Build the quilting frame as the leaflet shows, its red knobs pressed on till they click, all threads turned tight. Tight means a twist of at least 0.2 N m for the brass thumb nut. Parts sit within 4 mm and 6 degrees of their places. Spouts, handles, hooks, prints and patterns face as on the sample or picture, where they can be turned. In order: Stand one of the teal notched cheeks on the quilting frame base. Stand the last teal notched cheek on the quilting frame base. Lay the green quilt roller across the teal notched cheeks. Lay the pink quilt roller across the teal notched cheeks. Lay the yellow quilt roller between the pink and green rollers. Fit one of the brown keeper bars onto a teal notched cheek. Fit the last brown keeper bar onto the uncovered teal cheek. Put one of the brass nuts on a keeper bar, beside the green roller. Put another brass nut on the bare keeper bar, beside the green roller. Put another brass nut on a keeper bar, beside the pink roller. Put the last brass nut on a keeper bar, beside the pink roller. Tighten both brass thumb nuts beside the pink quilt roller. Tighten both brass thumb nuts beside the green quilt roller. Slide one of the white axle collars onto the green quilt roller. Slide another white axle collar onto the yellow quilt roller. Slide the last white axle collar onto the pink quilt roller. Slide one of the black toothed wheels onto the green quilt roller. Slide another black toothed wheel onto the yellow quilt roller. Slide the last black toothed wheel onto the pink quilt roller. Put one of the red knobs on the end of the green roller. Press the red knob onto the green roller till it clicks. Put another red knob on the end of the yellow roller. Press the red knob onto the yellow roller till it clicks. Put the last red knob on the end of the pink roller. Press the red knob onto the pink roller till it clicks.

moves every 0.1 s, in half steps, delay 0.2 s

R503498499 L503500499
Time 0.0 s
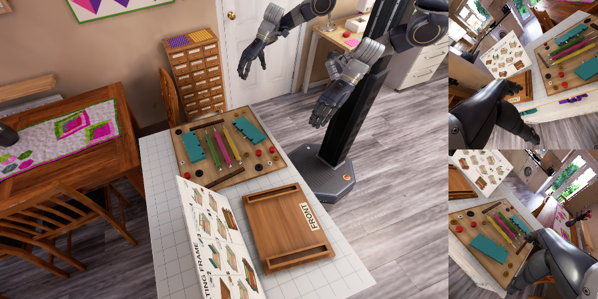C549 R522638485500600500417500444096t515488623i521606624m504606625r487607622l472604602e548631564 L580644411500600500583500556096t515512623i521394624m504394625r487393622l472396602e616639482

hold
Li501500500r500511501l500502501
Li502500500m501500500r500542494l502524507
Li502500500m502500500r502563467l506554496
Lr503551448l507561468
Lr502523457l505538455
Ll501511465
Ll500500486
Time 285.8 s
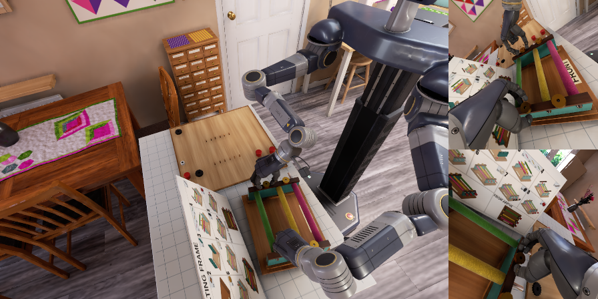C549 R523681363500600501405500469032t515523624i524570625m506571626r490540566l479539559e518624444 L534681304500600500561500421031t515476624i523430625m506430626r490460565l478461559e618634309

R500496504498404499500 L500496504500406500500
R500498504498412499500e488484565 L500498504499412502500
R501500503498420499500e492478547 L500500504501420503500e536508500
R499498502498426499500 L500498504502426501500e514528509
R499498502498428499500 L501498503500428500500
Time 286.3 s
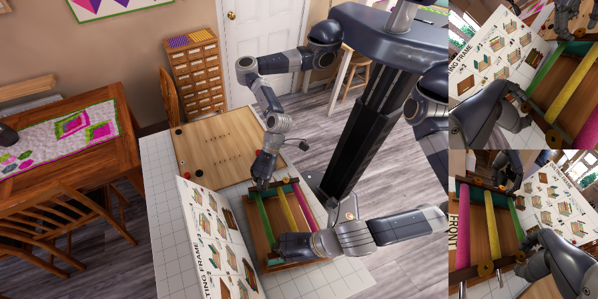C549 R523681364500600501461501408032t515523624i524570625m506571626r490540566l478539559e513620464 L535681304500600500600500494031t515476624i523430625m506430626r490460566l478461559e637638307

R500498500498430499500 L500498500500428500500
R499498502498430499500 L499498502500428500500
R501498503500426500500 L501498503500426500500
R502498501499420502500e513556464 L502498501500420500500
R504500502499414502500e517554442 L500498500500414500500
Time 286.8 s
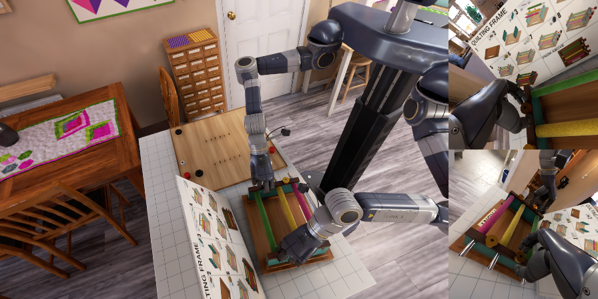C549 R523681364500600500520500402032t515523624i524570625m506571626r490540566l478539559e513624467 L534681304500600501585500552031t515476624i523430625m506430626r490460566l478461559e636642309

R503502504500404500500 L499498502498406499500
R501500503500402500500t500505500i500495500m500495500 L501498503498402499500t500497501i500505500m500506500e406496523
R502496501500418500500 L501500503500418500500
R504496502500442500500i500495500m500494500 L502498501500442500500t500496501i500505500m500506500
R503498504499470502500t500504500i500495500m500495500 L505498504501470498500t499495500i500504500
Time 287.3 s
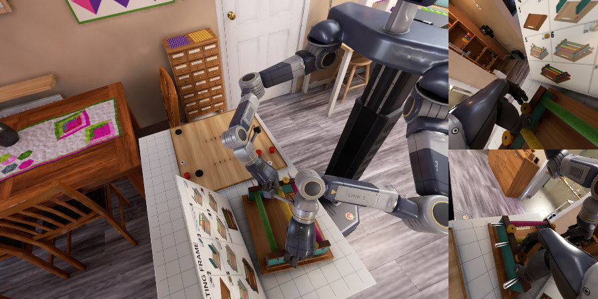C549 R523681364500600500586500449028t515526624i524568625m506568626r490540566l478539559e518632450 L534681304499600500518500598027t516475624i523432625m506433626r490460566l478461559e618643312

R500498504499496502500t500502500i499499500m500498500 L504498506499496497500t500496499i500501500m500502499r500499499
R499498506500524500500t501510498i499496499m500496498r500500498l501501499 L502498505498524499500t500489496i500504498m500506497r500499498l501500498
R500500504500550500500t501518494i498493497m500492496r500500497l501500497e484508552 L501498503500550500500t501482494i499508497m499510495r500500497e543496481
R500500504501576503500t502519493i499491497m499490495l501500497 L501498503500576500500t501482494i499509497r500500497l501499497
R500500504501594503500t502519493i499489497m499488495r500500497l501500497 L501498503500594500500m499510496r500500497e583498476
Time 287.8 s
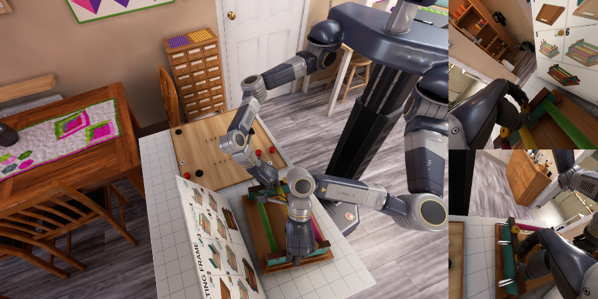C549 R523681364500600500587500450019t515531624i524564625m506565626r490540564l479539558e518632447 L534681304500600500518500598019t516470624i524436625m506436625r490460564l479461558e615642313

R501498503498596499500t502518494r500500497 L503498504500596500500t501481494i499509497m500511496r500500497l500500498
R499498502498592499500i498489497l500500498e489488564 L501498503500590500500r500500497l500500498
R499498502498586499500r500500497l500500498 L501498503502584501500t500482494r500500497l500500498
R501498503499578502500e495482524 L501498503502580501500e538478490
R499498502500576500500t502519494m500490496r500501497l500501498 L500498500500576500500r500499497l500499498
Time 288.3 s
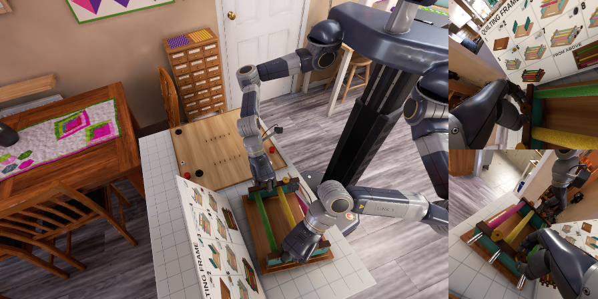C549 R523681364500600500520500402017t515531624i525563625m506563625r490540560l479539554e514630466 L534681304500600500586500552018t516470624i524437625m506437625r491460560l479460554e635642309

R499498502500576500500 L500498500500576500500
R499498502500578500500 L501498503502578501500
R499498502500580500500r499501498l500501499 L501498503500580500500t500481494r499499499l500499498
R498498504500586500500e507504445 L500498504500586500500
R498498504499590502500 L500498504499590502500
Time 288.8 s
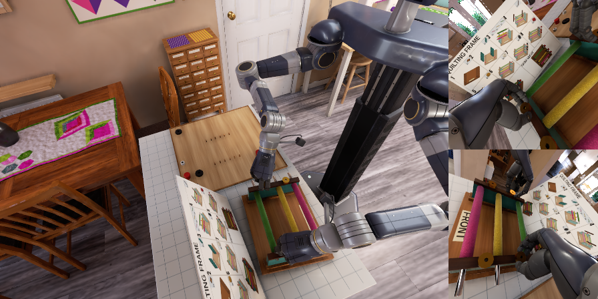C549 R523681364500600501457501410018t515531624i524563625m506563625r490541558l479540552e514628465 L535681304501600500599500489018t516470624i524437624m506437625r491459557l479459552e637639308

R497498501499596502500t502518494i498491497m500491497r500502499l500501499e519504416 L500498504499598502500t499481494r500499499
R497498501500600500500 L500498504500602500500
R498498504500586500500t502518494m500492497e529502418 L498496504500586500500
R498498504500564500500t502514496i498494498m500494498 L500496504500562500500t500484495i499507498m500508497
R498498504502536501500t501506498i499498499m500498499 L501496503500534500500t500494498i499503499m500503499
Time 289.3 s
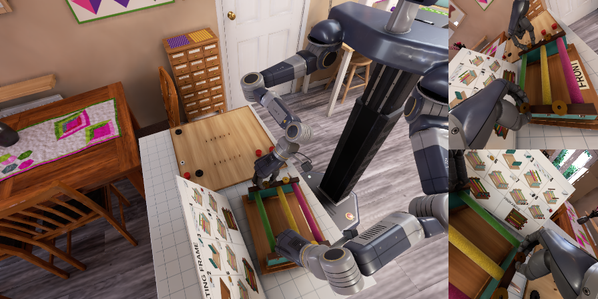C549 R523681363500600500403500475018t515530624i524562625m506563625r490543556l478542551e518630446 L535681304500600500555500416018t516470624i524438624m506437625r490458556l478458551e618635310

R500498504t501500500i500501500m500501500r500499500 Lt500501500i500499500m500499500
R500498504500502500500t500499500i501502500m500502500 L502496501497502501500t500502500i500498500m500498500
Rt500498500i500503500m500503500 Lt499503500i500497500m500497500
Rt500497500i500504500m500504500 Lt499503500i500496500m500496500
Rt500496500i500505500m500505500r500500503l501498502 Lt500503500
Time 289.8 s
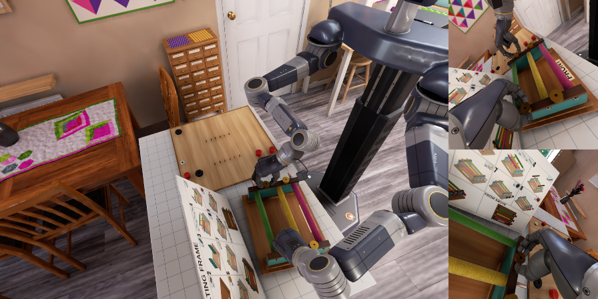C549 R523681364500600500400500497023t515527624i524565625m506565625r490542556l478542551e522631438 L534681304499600500535500406023t516473624i524435625m506434625r490457556l478458551e608631312

Rr500499504l500499503 Lt500502500m500497500r500501502l500501501
Ri500502500m501502500r500498507l501498506 Li500499500l500501503
Rm501501500l500499503 Lt499501500i500499501r500502506l500501503
Rt501500500r500500504 L503500504i500498501m500499500l501502506
Rr500500502l500500502 Ll500501504
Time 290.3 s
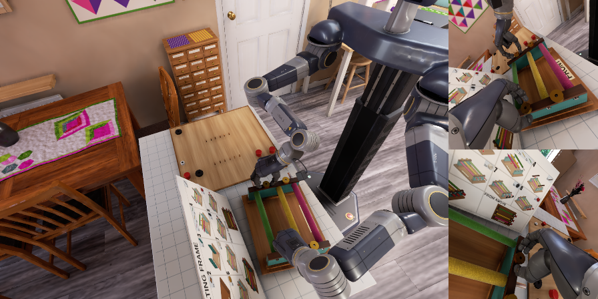C549 R523681364500600500400500497032t514523624i524570625m506570625r490541562l479540555e522631438 L534681303500600500535500406030t516476624i524432625m506430625r490459558l478459552e608631312

Rr500500502 L503498504r500500502l500500503
Rr500500502 Lr500500502l500500502
Ri499501501l500500502 Lr500500502l501501502
R501500503500490500500r500500501 L503498504500490500500r500500502l501500502
R501500503500470500500 L501498503500470500500r500500502l501500501e533508487
R501498503500444500500l501500501 L503500504500444500500
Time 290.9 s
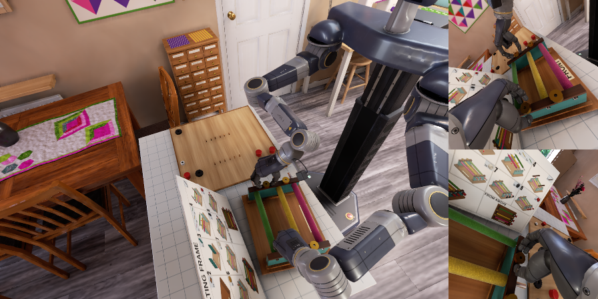C549 R523681364500600500400500497032t515523624i524570625m507570625r490541566l478540558e522631438 L535681303500600500536500407032t515476624i524430626m506430625r490460564l478461558e608631312

R501498503500418500500e470488575 L503500504500418500500
R503498504498404499500 L503496504500404500500
R502498505498404499500e480492588 L502496505500402500500e582520491
R500498504498408499500 L500498504500408500500
R501498503498414499500e490480557 L500498504499416502500
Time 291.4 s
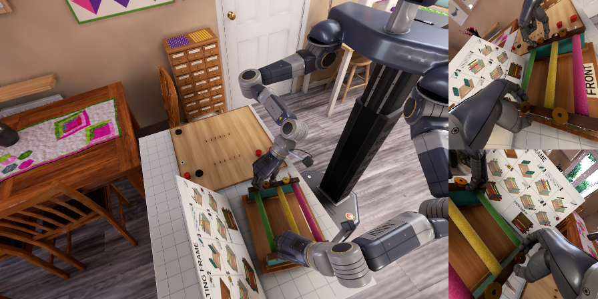C549 R523681363500600501419500442032t515523624i523571626m507570625r490540566l479539560e516629453 L535681303500600500582500442032t515476624i524430626m506430625r490460566l479461559e627638308

R499500502498420499500 L500500504501420503500e522526509
R499498502498424499500 L501498503502422501500e503536512
R499498502498426499500 L500498500500424500500
R499496502500428500500 L499498502498426499500
R501500503500426500500 L501498503500424500500
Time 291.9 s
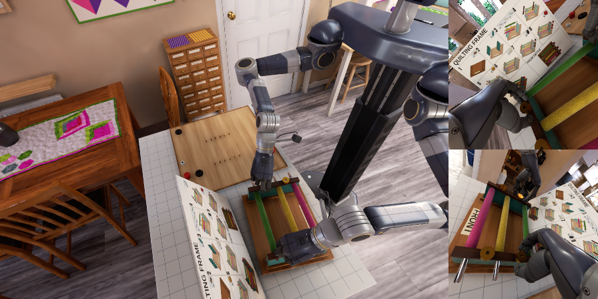C549 R523682364500600500485500401032t515523624i523571626m507570625r490540566l479539560e514626467 L535681304500600500598500518032t515476624i524430626m506430625r490460566l479461559e638643309

R502500501500420500500 L501498503500420500500
R502500501500414500500e509518444 L500498500500414500500e437498510
R504498502500406500500 L500498500500406500500
R502498501498402499500t500504500i500494500m500496500 L502498501498402499500t500496500i500505500m500505500e407494522
R502498501498418499500t500505500i500493500m500495500 L501500503498418499500i500506500
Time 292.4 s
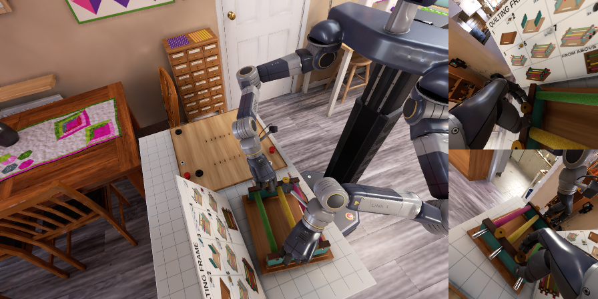C549 R523681364500600501555501416032t515523624i523571626m507570625r490540566l479539560e515632460 L535681304500600501560500580032t515476624i524430626m506430625r490460566l479461559e628644311

R503498504499440502500i500493499m500495500 L501498503500440500500t500496500i500506500m500505500
R503498504499468502500t500504500m500495500 L503498504501466498500t500496500i500504500m500504500
R501498503500494500500t500502500m500499500 L502498505501492498500t500496499i499503499m500502499
R500498504500522500500t500508498i500495499m500497499r500500499l500500499e491498522 L503498504498522499500t501491498i499505498m500504498r500500498l500500498
R500500504501546503500t501516495i499492498m499494497r500500497l500500497 L501498503500546500500t501487496i498508497m500506497r500500497
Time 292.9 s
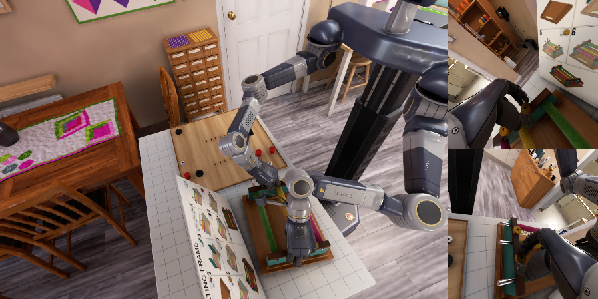C549 R523681363500600500594499467022t515527625i523564625m507564625r490540566l479539560e520630441 L534681303499600500499500600022t515472624i524436626m506435626r490460566l479461559e611644316

R500500504501572503500t502521493i498489497m499490496 L501498503500574500500t501487496l501500497e563496475
R501498503500592500500t502516495i498491497m499492496r500500497l501500497 L501498503500594500500t500486496i499509498m500506498r500500497
R499498502498596499500t502513497i499492498m500493497r500500497l501500498e486500580 L503496504500596500500r500500497l501499497
R499498502498590499500t502515495i499491497m500492496r500500497l501500498 L501498503500590500500t500485496i499511497m500507498
R499498502499584502500t502513496i499492497m500493497r500500497l500500498 L501498503500584500500t501483495m499509497r500500497l500500498e554492490
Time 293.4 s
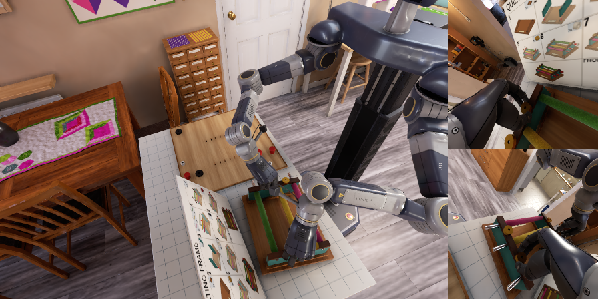C549 R523681364500600501566501425019t515530624i523563625m506564625r490540563l479540557e516632457 L534681304500600500549500587019t516470624i524436625m506437625r490460562l479461556e624644311

R499498502500578500500t502515495i498491497m500492497r500500497l500500498 L501498503502580501500t501481494i498511496l500500498e539478488
R499498502498576499500t502514496i498492498l500500498e496478509 L502498501502576501500t501482494r500499497l500500498
R498498504500576500500m500493498r500501497l500501498 L502498501502576501500t501483495m500508497l500499498
R498498504500576500500i499493498 L501498503502576501500i498510497m501507497
R499498502500576500500t502516495i499491497m499492497l500501499 L501498503500576500500
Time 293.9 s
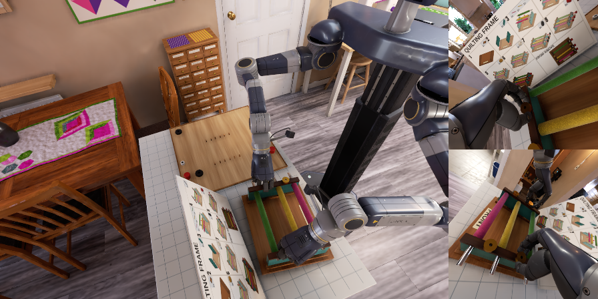C549 R523681364500600500494500400019t515529624i524562625m507564625r491540559l479540553e514625467 L535681304500600500596500527017t516470624i525437625m505437625r490460558l479460553e638641308

R499498502500584500500t501512497i499493498m499494498r499501499l500501499e506502447 L501498503500584500500t500484495r499499499l500499499
R499498502500592500500 L501498503500592500500t500486496i498509498m500506498
R499498502499598502500t501513496m500494497r499502499l500501499e519506416 L501498503500598500500i498509497m500507497r499499499e415472505
R499498502499600502500t502513496 L501498503499602502500r500498499
R500498504502586501500t502515496e529506418 L500498504499588502500
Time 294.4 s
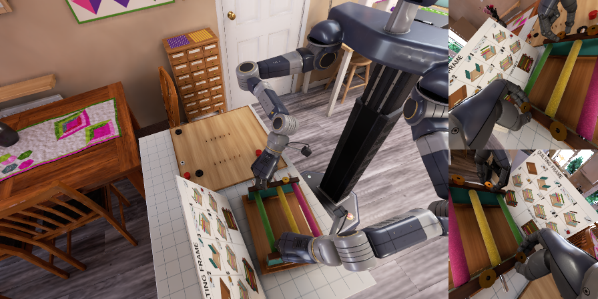C549 R523681364501600500426501432019t515529624i524562625m506563625r490542556l478541551e515625456 L535681303501600500588500452018t515470624i525437626m506437625r490458556l478459551e629640308

R500498504502564501500t502514496 L500496504500566500500t500490497i498506498m500504498
R501498503500538500500t501506499i499498499m500498499 L501496503498538499500t500496499i499502500m500502500r500501500
Rt500499500i500501500m500501500 Lt500501500i500499500m500499500
Rt500498500i500502500m500502500 Lt500501500i500498500m500498500
R501498503t501497500i500503500m500503500 L503498504500500500500t500502500i500497500m500497500
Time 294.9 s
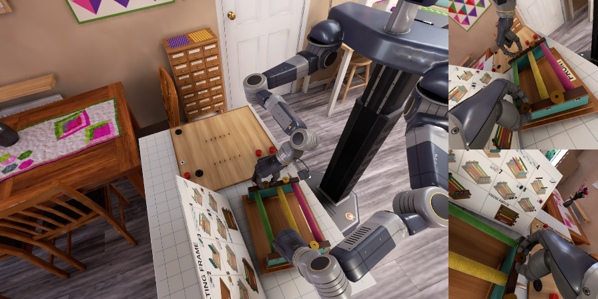C549 R523681363500600500400500495020t514528624i524562625m507564625r490543556l478542551e521627438 L534681303500600500536500407020t516471624i524436626m506437625r490458556l478458551e608631313

Rt501496500i500504500m500504500 Lt500503500i500496500m500496500
Ri500506500m500504500r500498504l500498503 Lt500505500i500495500m500495500r500501502l500501503
Rt500498500i500505500m500503500r500499504l500499503 Lt500503500r500502506
Rr500498507l501498506 Lr500501505l501502504
Rl500500504 Ll501501504
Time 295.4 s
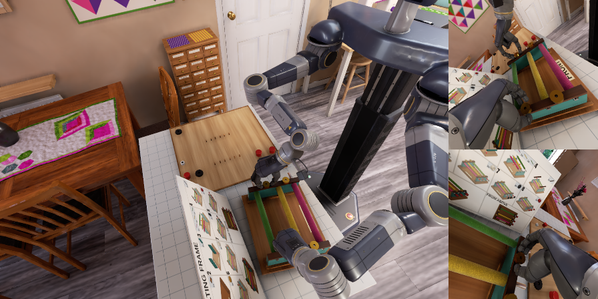C549 R523681363500600500400500495030t515523624i524568625m507569625r490542558l478541552e521627438 L534681304500600501535501406030t515476624i524431626m506431625r490459557l478459552e607631313

Rr500499505l500500503 Lr500500502l500500503
Rr500500502l500500502 Lr500500502l500500503
Rt500501500r500500502 Lr500500502
Lr500500502
Rl501500501 Lr500500502l500500501
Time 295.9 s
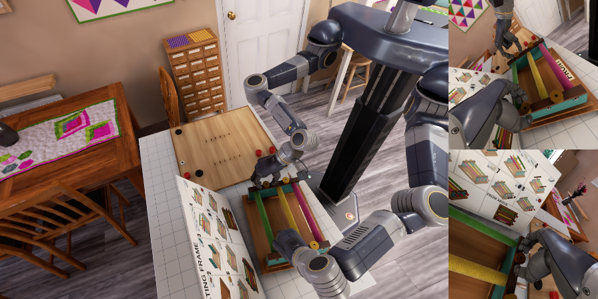C549 R523681363500600500400500495032t515523624i524570625m507570625r490540565l478540558e521627438 L534681304500600500536500407032t515477624i524430626m506430625r490460563l478460558e607631313

Lr500500502l500500501
Rl501499501
Lr500500501
R500498504
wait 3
R501498503500478500500 L500498504498478499500
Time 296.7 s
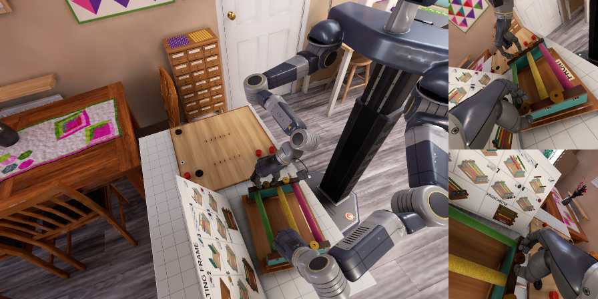C549 R523681364500600500400500495031t515524624i524570625m507570625r490540566l479539559e521627438 L534681304500600500536500407032t515477624i524430626m506430625r490460566l478461559e607631313

R501498503500454500500 L500498504498452499500e558518481
R501498503500428500500e473486565 L503498504499426502500
R503498504500408500500 L505498504499406502500
R502498505498402499500e477492589 L503496504499400502500
R500500504498404499500 L500496504502404501500
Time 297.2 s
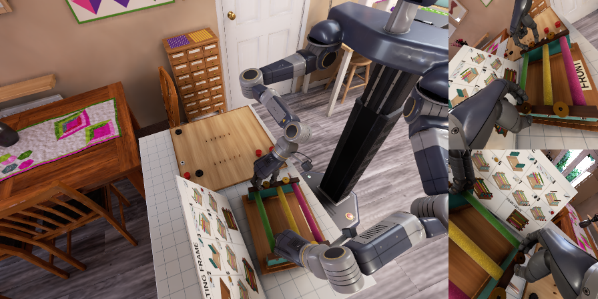C549 R523681363500600501416500446031t515524624i524570625m507570625r490540566l479539559e516625451 L534682303501600499578499437032t515477624i524430626m506430625r490460566l478461559e625637308

R498500504498412499500e489484564 L499498506502412501500e548516501
R499500502498420499500 L500500504501420503500e526532510
R499498502498424499500 L501498503499424502500e507532512
R499496502498428499500 L502498501500424500500
R499496502498430499500 L501498503500426500500
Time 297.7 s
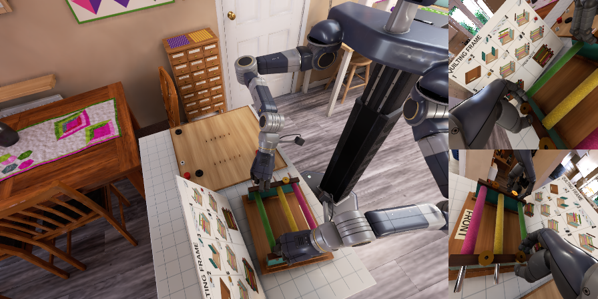C549 R523682364500600501474501403031t515524624i524570625m507570625r490540566l479539559e513622465 L534681304500600500600500506032t515477624i524430626m506430625r490460566l478461559e637643309

R502498501500426500500 L499498502500426500500
R502500501500420500500 L500498500500420500500e454500504
R502500501500416500500 L500498500500414500500
R501500503500408500500 L502498501500408500500
R503500504500400500500t500501500i500499500m500499500 L501498503500400500500t500499500i499503500m500501500e410494521
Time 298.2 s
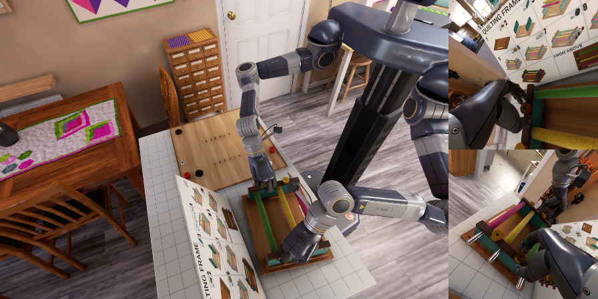C549 R523681364500600501543500410031t515524624i524570625m507570625r490540566l479539559e514629464 L534681304500600500570500571032t515477624i524430626m506430625r490460566l478461559e632646311

R504498502498412499500t500505500i500496500m500496500 L501498503498410499500t500495500i499506500m500505500
R502496501497434501500 L502498501499432497500i500506500
R501498503499460502500t500504500i500496500m500496500 L504498502501460498500t500496500i500505500m500505500
Rt500504500i500496500m500496500 Lt500496500m500504500
R502498505500512500500t500503499i500499500m500499500 L501498503498512499500t500495499i499503499m500502499
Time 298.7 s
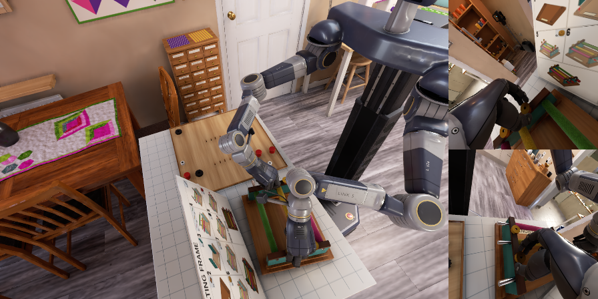C549 R523681363500600499593499464024t515528624i524567625m507566625r490540566l479539559e519630444 L534681304500600500502500600023t515473624i524435626m506434625r490460566l478461559e612645316

R501500507500538500500t501511497i499496499m499496499r500500498l500500498 L500498504498538499500t501490497i499506498m500504498r500500497l501500498e529496485
R500500504502564501500t502518494i499492497m499493497r500500497e481510566 L501500503500566500500t501486495i499508497m500505497
R501500503502588501500t503519494i499491497m499491496l501500497 L501498503502588501500r500500497l501500497
R501498503499596502500t504519494i498489497m500490496r500500497e483502590 L503498504500594500500t500485496i499508498m500506498r500500497
R501498503497592501500r500500497l501501497 L503498504500592500500i499509498m499507498r500500497l500500498
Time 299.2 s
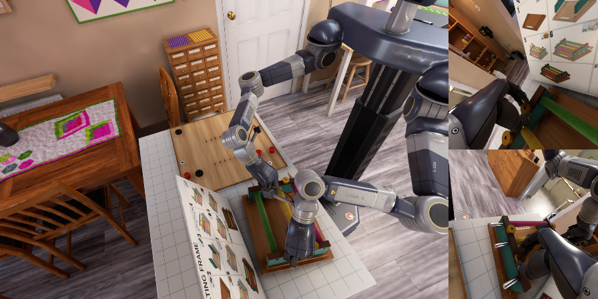C549 R523681364500600501577501436019t514531623i524565625m506564625r490540564l479539558e517631450 L534681304500600500535500594019t516471624i524437625m506436624r490460563l479461557e617645314

R501498503498586499500 L501498503500586500500t501482495i498510497m499508497r500500497l500500498e557492488
R501498503498580499500r500500497l500500498 L501498503502580501500t501481494i498512496m499510496r500500497l500499498
R501498503500576500500l500500498 L502498501502576501500l500499498e529480490
R501498503500574500500r500501497l500500498e497478496 L502498501500574500500m500509497r500499497l500499498
R501498503500574500500 L502498501500574500500t502480494i498510497l500499498
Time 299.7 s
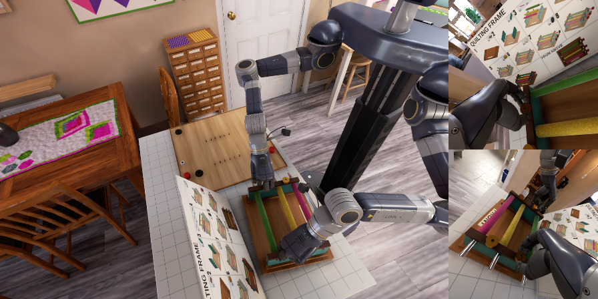C549 R523681364500600500499500400018t515531624i523565625m506563624r490540559l479540554e513625467 L534681304500600501595500532018t515470624i524438625m506437624r490460559l479460554e637643309

R501498503500574500500 L501498503500576500500
R500498500500580500500m499492497r500501499l500501499 L501498503500582500500t501480494r499499499l500499499
R500498500500590500500e508504437 L499498502500590500500
R499498502499596502500 L499498502500596500500t500482494i499510497m500507497r500498499
R497498501499600502500r500501499l500501499e523502407 L499498502499600502500t500483494i499509497
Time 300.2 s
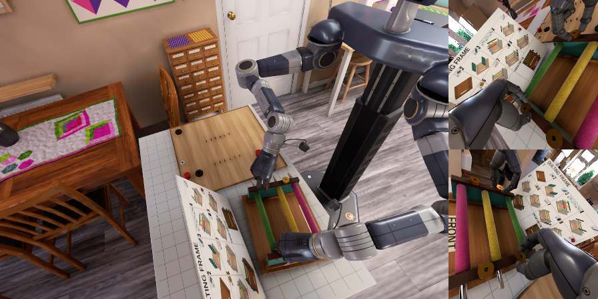C549 R523681364501600500431501427018t515531624i523565625m506563624r490541557l478541552e514625458 L535681304501600500591499458018t516471624i523438625m506437625r490458556l478458551e630641309

R497498501500592500500 L500498504499592502500t500484495m500506498
R498498504500572500500 L500498504500574500500i499508497
R498498504500546500500t501510498i499495499m500497499 L498498504500546500500t500492498i499504499m500503499
R496498503500520500500t501500500i500501500m501500500l500499501 L499496506498520499500t500500501i500501500m500501500
Rt500499500i500502500m500502500 L500496504498506499500t500501500i500499500m500499500
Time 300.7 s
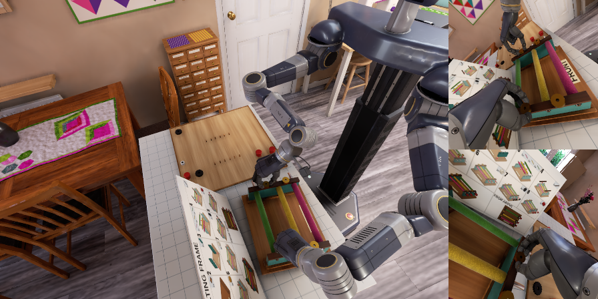C549 R523681364500600500401500488018t515531624i523564625m506562624r490542556l478542551e520627441 L534681304500600501543501410019t516471624i524438625m506437625r490457556l478458551e612634311

Rt501498500i500503500m500503500 Lt499502500i500498500m500497500
Rt500498499i500504500m499504500 Lt499503499i500496500m500496500
Rt500498499m500504500r500499500 Lt499504500i500493500m500495500r500501502l500501501
Rt500498499 L503500504t499503500i500495500m500496500r500503503l501502505
Ri500501500 Lt500501500r500502506l500501503
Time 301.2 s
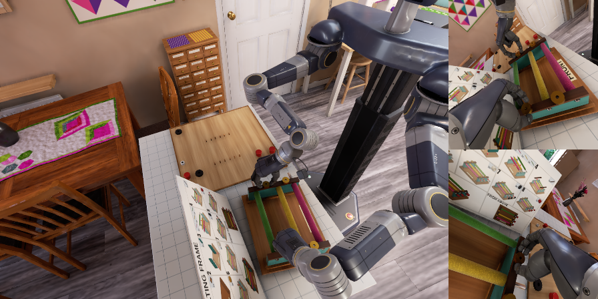C549 R523681364500600500400500493027t515526624i523568625m505566625r490542556l478541552e521627439 L534681304499600500538501408027t516475624i524434626m506433625r490457556l478458551e608632313

Lr500501504l501502503
Ri500501500m500501500r500499502l501500502 Ll501502503
Rt500499501r500499506l501498503 Lr500500502
Rm500502501r500499505l501499505 Ll500500502
Rl500499503 Lr500500502
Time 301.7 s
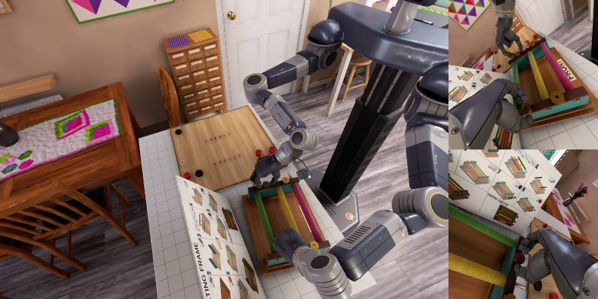C549 R523681364500600500400500493030t515524624i523570625m506569625r491540559l478540553e521627439 L534681304500600500538500408032t515477624i524430626m506430625r491460562l479462557e608632312

Rr500500502l500500502 Lr500500502l500500501
Rr500500502l500500502 Ll500500502
R501498503500488500500 L502498505500488500500r500500502
R501498503500468500500r500500502e488490525 L502498505500468500500e537512487
R501498503500442500500r500500502l500500502 L501498503498442499500
R503498504500418500500e473488574 L501498503498416499500
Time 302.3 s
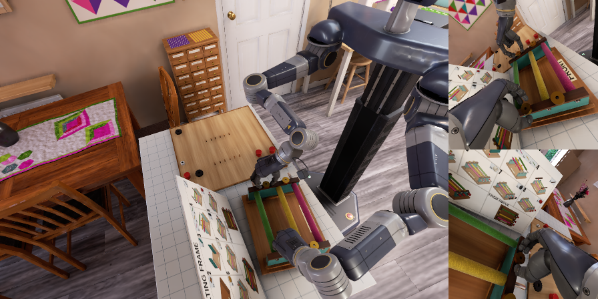C549 R523681363500600500401500489032t515523624i523570625m506570625r491540564l478539558e520627439 L534681304500600500541500409032t515477624i524430626m506430625r491460565l479461559e610633312

R502500505500404500500 L503498504499402502500
R500498504498404499500e480494586 L503496504501402503500e583522494
R501498503498408499500 L500498504501408503500
R501498503498416499500e492480549 L499498506502416501500e532524507
R499500502498424499500 L500498504502422501500e510540516
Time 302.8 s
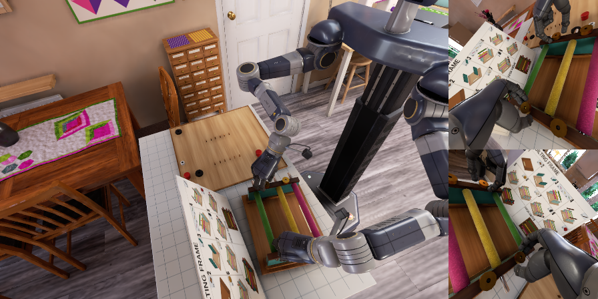C549 R523681364500600501441501419032t515523624i523570625m506570625r491540565l478539560e514624462 L535681303500600500596500471032t515477624i524430626m506430625r491460566l479461560e635641308

R497498501498428499500 L500498500500426500500
R500498500498428499500 L500498500498428499500
R501498503498428499500 L501498503500428500500
R501498503500424500500 L501498503500424500500
R502498501500418500500 L501498503500418500500e448500506
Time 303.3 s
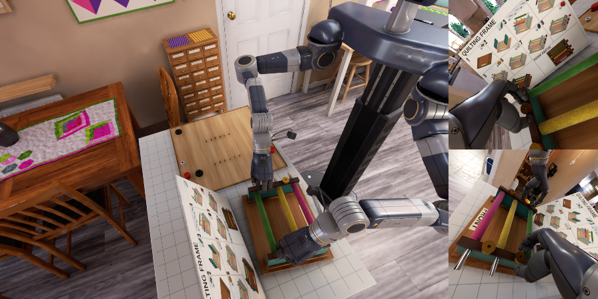C549 R523681364500600500502500400032t515523624i523570625m506570625r491540565l478539560e513624467 L534681304500600500594500534032t515477624i524430626m506430625r491460566l479461560e636646311

R502500501500412500500 L500498500500410500500
R501500503500406500500e515504418 L500498500498404499500
R503498504499406502500t500505500i500495500m501495500 L501500503498404499500t499495500i500506500m500505500
R504498502497422501500 L501498503498422499500e422490522
R504498502500446500500t500505500i500495500m500494500 L503498504501446498500t500495500i500506500
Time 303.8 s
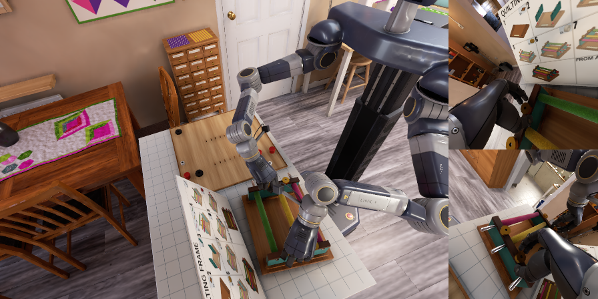C549 R523681364500600500578500438032t515523624i523570625m506570625r491540565l478539560e517630449 L534681304499600500532500595032t515477624i524430626m506430625r491460566l479461560e617647315

R501498503500474500500t500505500i500496500m500496500 L503498504501472498500t500496500m500504500
R501498503500498500500t501504499i500499500m500498499 L503498504500498500500t500497499i499503499m500502499
R500498504499524502500t501512496i499495498m500495497r500501498l501500498 L503498504500526500500t501490497i499506498m500505498r499500498l501499498
R500500504501550503500t502519494i499492497m499491496r500500497e483506554 L503500504500550500500t502483495i498509497m500508497r500500497
R500500504502576501500t502519494i499491497m499490496l501501497 L501498503500574500500t501483495r500500497l501500497
